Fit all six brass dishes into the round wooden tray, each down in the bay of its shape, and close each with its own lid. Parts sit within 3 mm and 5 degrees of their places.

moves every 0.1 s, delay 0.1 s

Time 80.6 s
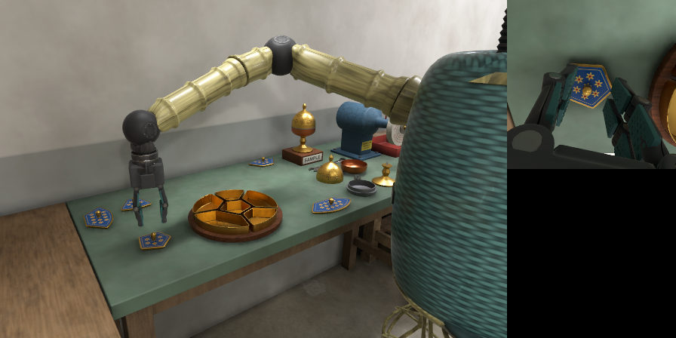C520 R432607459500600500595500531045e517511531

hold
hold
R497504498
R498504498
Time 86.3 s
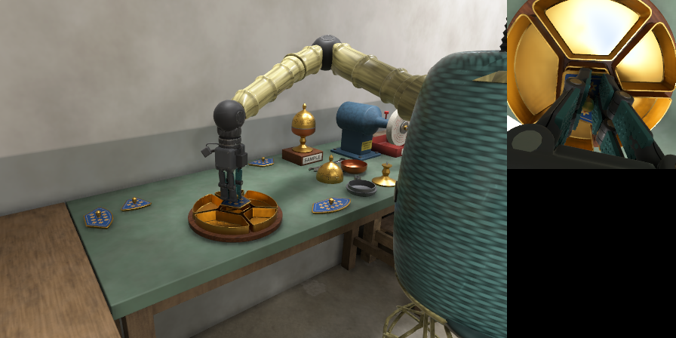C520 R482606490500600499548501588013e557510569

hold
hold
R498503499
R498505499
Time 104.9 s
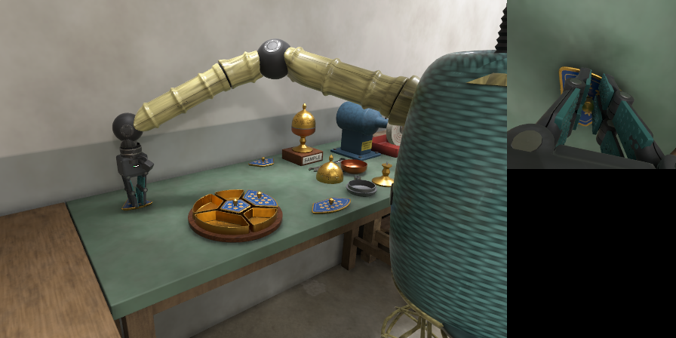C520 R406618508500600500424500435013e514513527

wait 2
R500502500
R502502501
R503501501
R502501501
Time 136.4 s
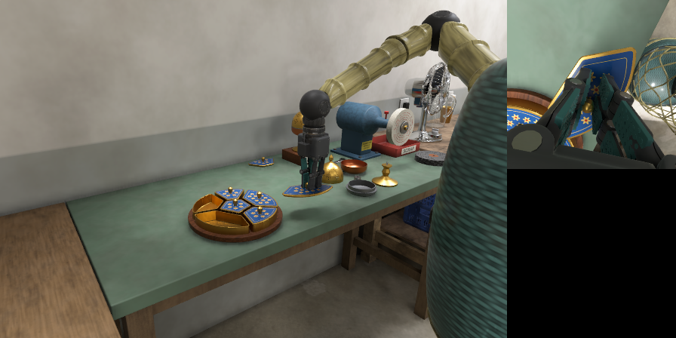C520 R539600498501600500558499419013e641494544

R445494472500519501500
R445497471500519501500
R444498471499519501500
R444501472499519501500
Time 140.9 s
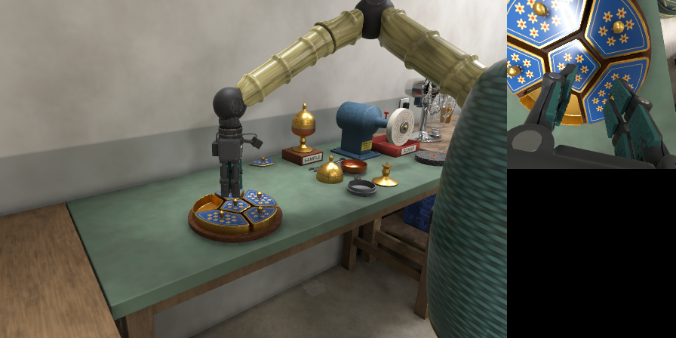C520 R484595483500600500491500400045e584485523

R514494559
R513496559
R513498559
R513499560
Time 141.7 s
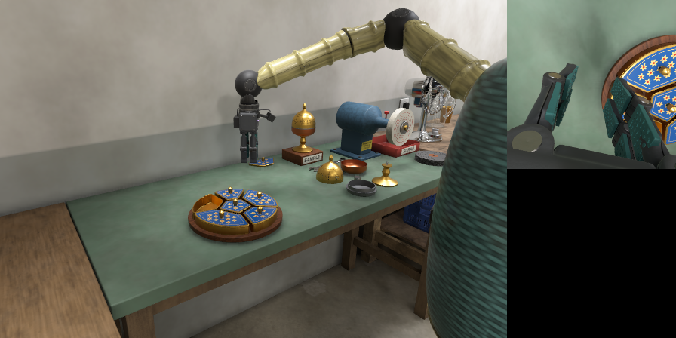C520 R496590535500600500492500400045e609493538

R513503559
R513505559
R513507559
R513508559
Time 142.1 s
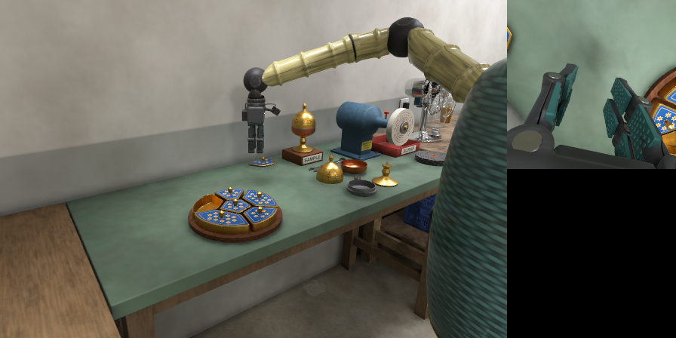C520 R502590562500600499492499400045e615500543

R513510559
R513512558
R512516558
R511520556
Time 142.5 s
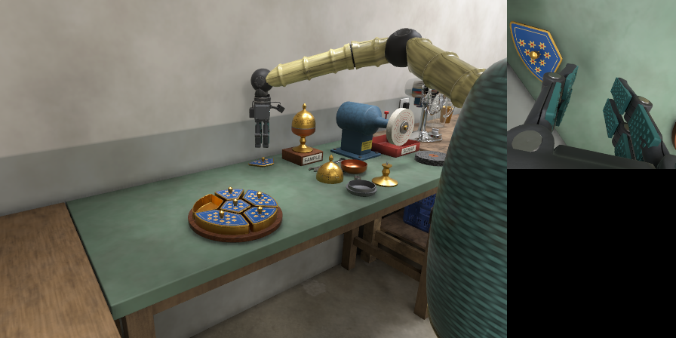C520 R508593588500600499492499400045e616507546

R510524546
R507528535
R504525521
R501519508
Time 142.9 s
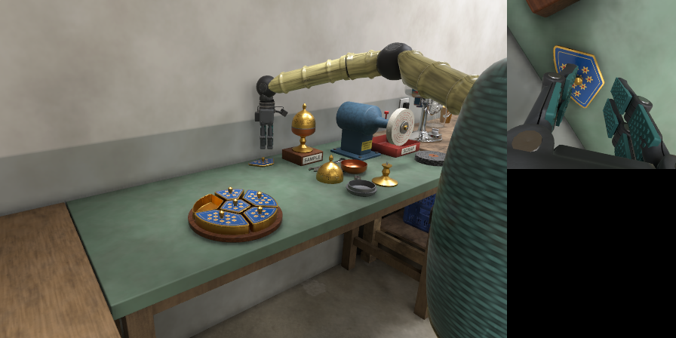C520 R512602609501600499492499400045e612518548

R499511501
R499506499
hold
hold
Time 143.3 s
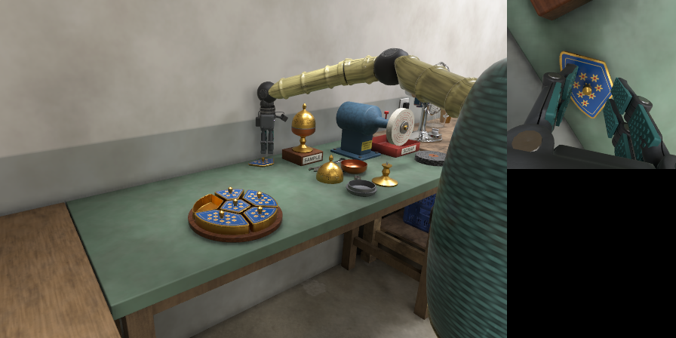C520 R513607612500600500492500400045e610521548

R499510500500500501483
R498518501
R499524501
R499525500
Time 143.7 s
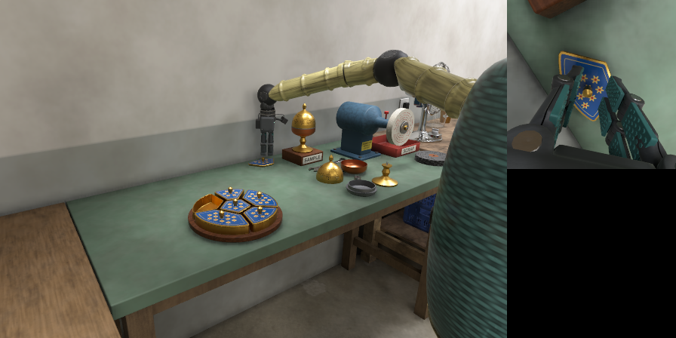C520 R513610612500600500492500400028e610523548

R500521499
R500513499
hold
hold
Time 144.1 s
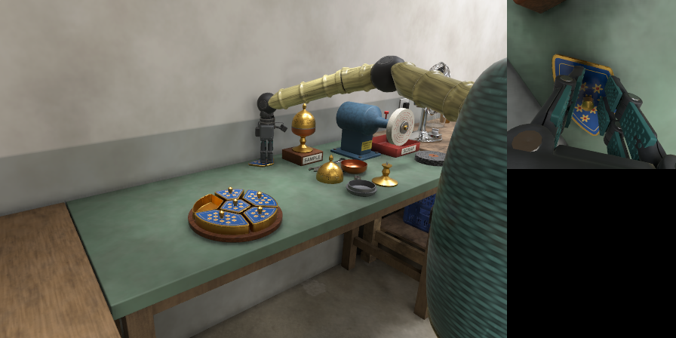C520 R512618612500600500492500400028e609526549

R500502500500500500472
hold
R499503499
hold
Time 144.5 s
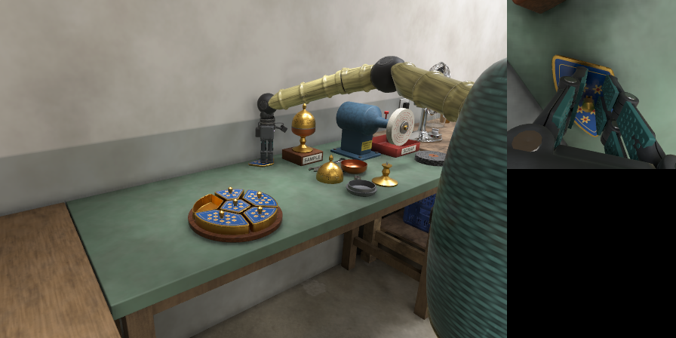C520 R512618612500600500492500400014e609527549

hold
hold
R500496499
R499488498
R495479489500499501500
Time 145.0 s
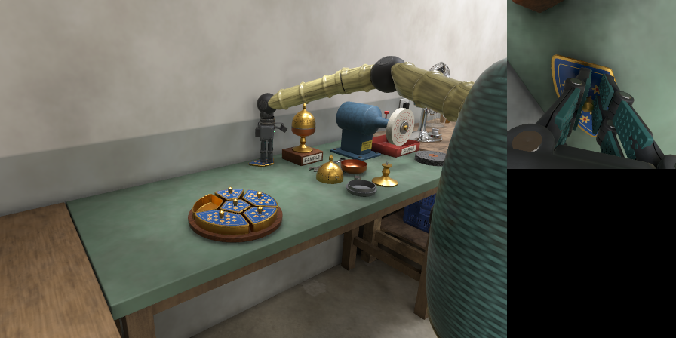C520 R512618612500600500492500400013e609526549

R491475478500496501500
R486476463500493500500
R481481452500492499500e500476494
R479485447500491499500e497477493
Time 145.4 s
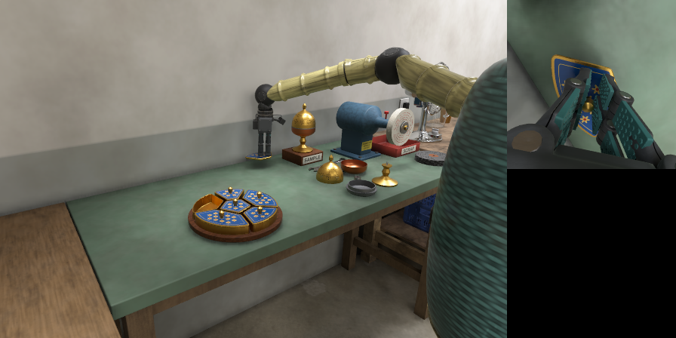C520 R509607603499600500497500400013e612519548

R478487446499490500500e495482494
R478490445499490500500
R478492444499490500500
R478494444500490500500
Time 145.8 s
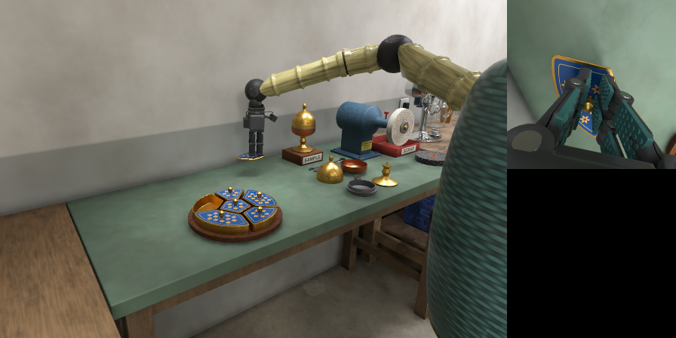C520 R499601580499600500512500401013e610510545

R478494445500490500500
R478495444499490500500
R478497444499490500500
R477498444500490500500
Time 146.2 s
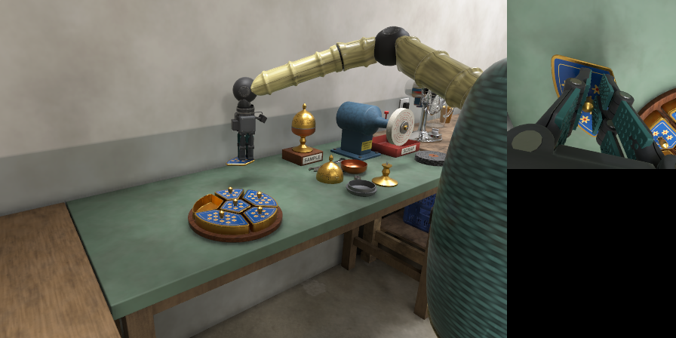C520 R490597556499600500527501404013e604504541

R478498444500490499500
R478499445499490499500
R478500444499490500500
R478503445500490501500
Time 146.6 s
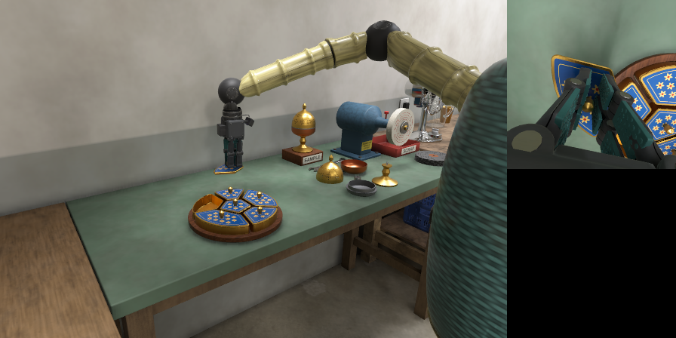C520 R480595531500600500541500409013e594501536

R478506446500490500500
R479509448500491500500
R482514452499491500500
R486519464499493500500
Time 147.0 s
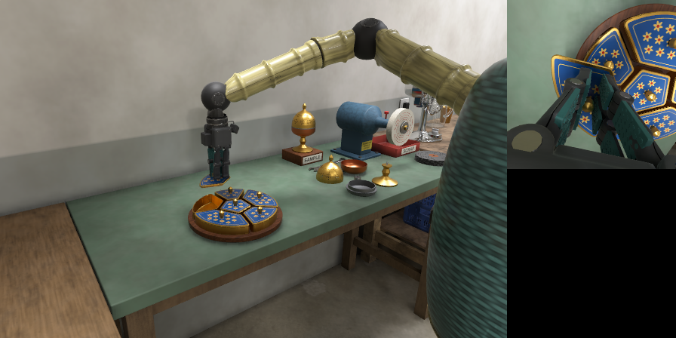C520 R471597507500600501554501416013e582500529

R490522476500496501500
R495519488500498501500
R499514496
R500508500
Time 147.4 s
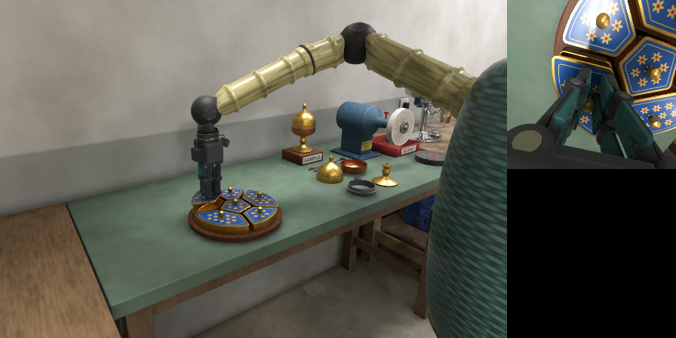C520 R466604496500600500560500420013e574503525

R500505500
hold
hold
hold
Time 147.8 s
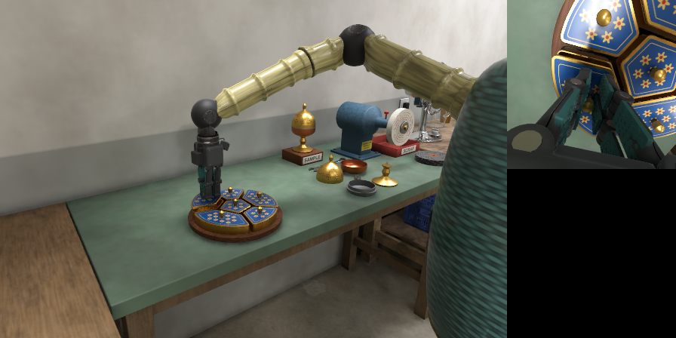C520 R466606496500600500560500420013e573504526

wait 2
R502504500
R503506501
R502507501499500500500
R501508500
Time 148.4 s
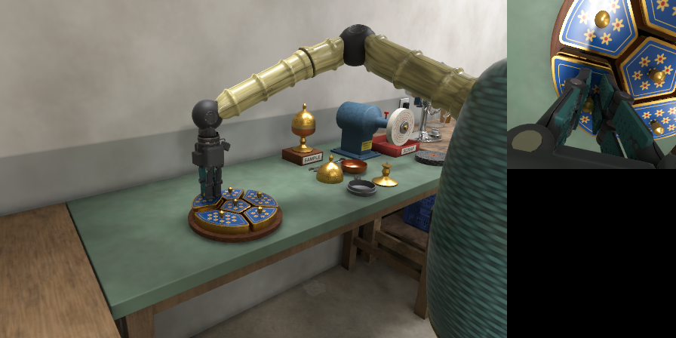C520 R467607496500600500560500420013e574504526

R500508499
R500507499
R500506499
R500506499
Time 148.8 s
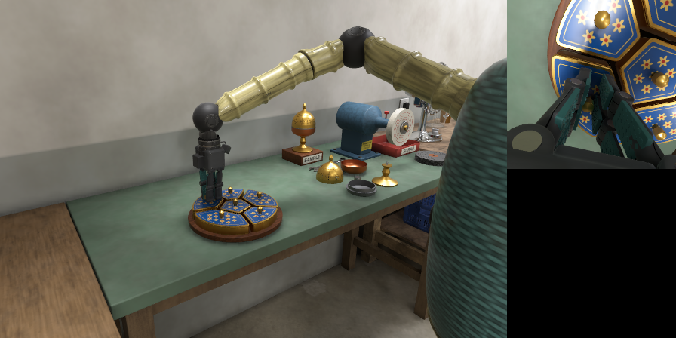C520 R467609496500600499560500420013e574506527

hold
R500503500
hold
hold
R500503500500500500514
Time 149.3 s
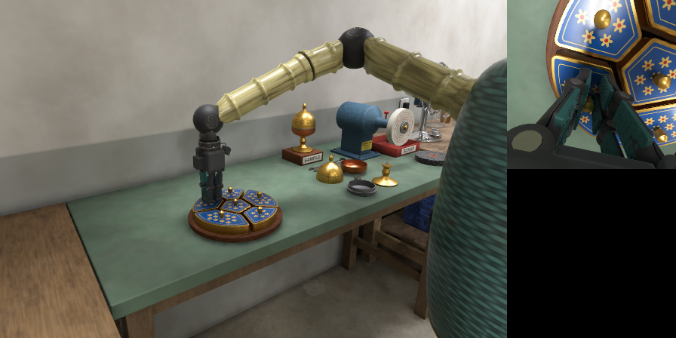C520 R467610496500600499560500420013e574506527

R500503499500500500505
hold
hold
hold
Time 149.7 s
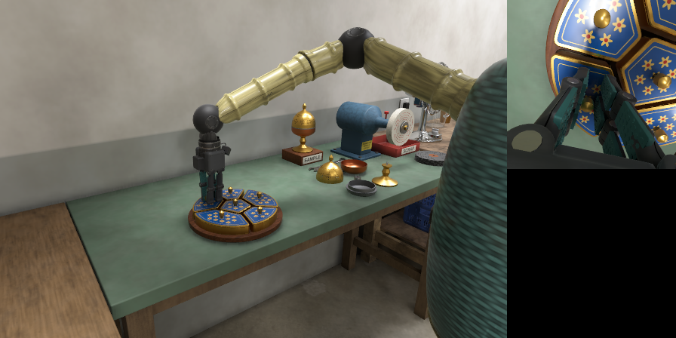C520 R467610496500600499560500420018e574506527

hold
R500499500500500500521
R500493500
R501482499500500500535
R503470498e508481497
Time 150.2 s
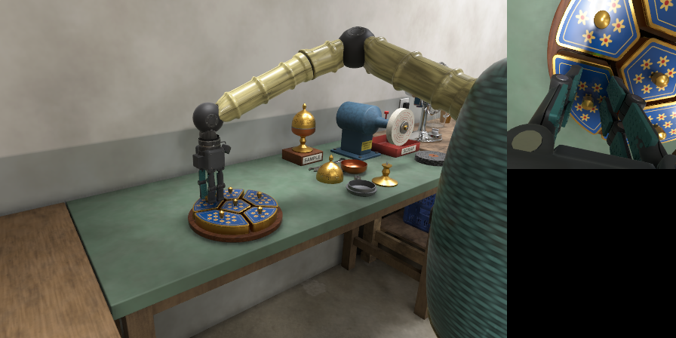C520 R467608496500600499560500420039e574505527

R508461494500500500539e512474496
R514457487
R517460485
R514465488
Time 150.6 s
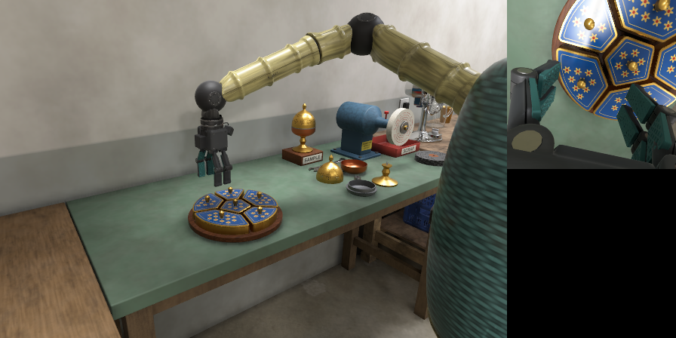C520 R470591493499600499560500420090e580495525

R508475492
R504485496
R501493499
hold
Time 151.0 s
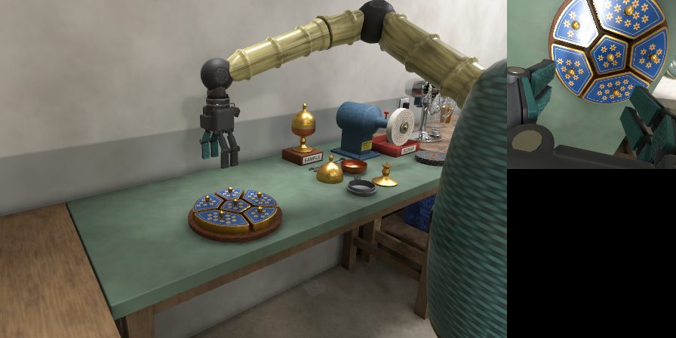C520 R475578489499600499560500420090e585488525

hold
hold
hold
hold
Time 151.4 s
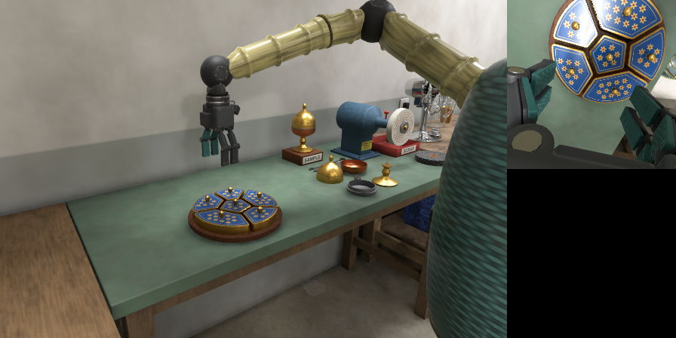C520 R475577490500600499560499420090e585488525

hold
hold
hold
hold
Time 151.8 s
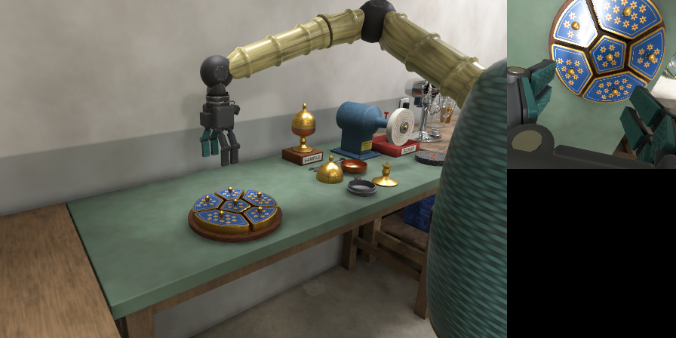C520 R475577490500600499560499420090e585488525

hold
hold
hold
hold
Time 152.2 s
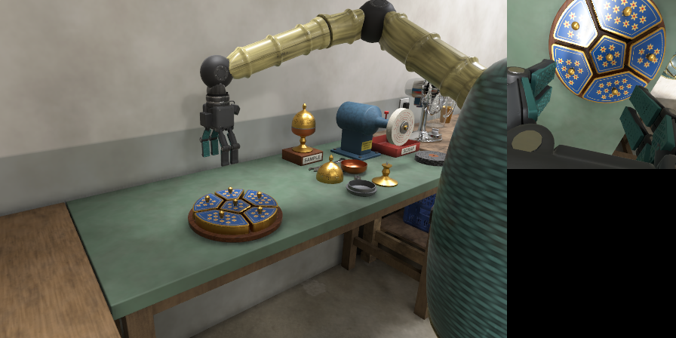C520 R475577490500600499560499420090e585488525

done
